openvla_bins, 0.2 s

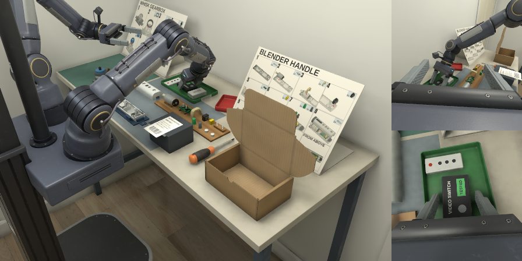R -35 -206 1635, -32 38 87, 83 -32 45, 72. L -256 -377 1474, 95 21 -23, -31 58 -75, 110. Base. Camera 766, -3 -83 -56

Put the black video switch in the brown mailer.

128 128 128 128 128 128 109 128 128 128 128 128 128 255 128 128 128
